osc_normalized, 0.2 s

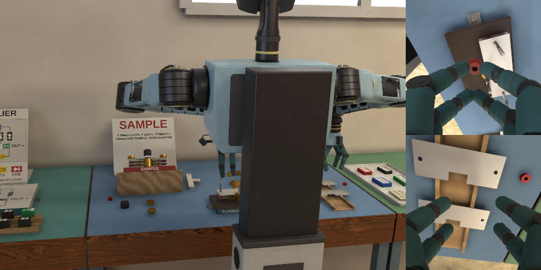R 418 -408 99, -8 -1 -100, 18 -98 -1, 49, tips 19 -33 131, 19 33 131, -19 33 131, -19 -33 131. L 315 24 132, -3 -8 -100, 97 -26 -1, 10, tips 18 15 130, 19 -12 131, -19 -6 128, -19 6 128. Base. Camera -1118 403 666, 95 -19 -26, -19 -98 2

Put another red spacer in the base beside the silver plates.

[0.060, -0.261, -0.140, -0.010, 0.004, 0.263, 0.11, 0.000, 0.000, 0.000, 0.000, 0.000, 0.000, 0.000, 0.000, 0.000, 0.000, 0.000, 0.000, 0.101, -0.048, -0.030, 0.000, 0.000, 0.000, 1.00, 0.000, 0.000, 0.000, 0.000, 0.000, 0.000, 0.000, 0.000, 0.000, 0.000, 0.000, 0.000, 0.000, 0.000, 0.000]
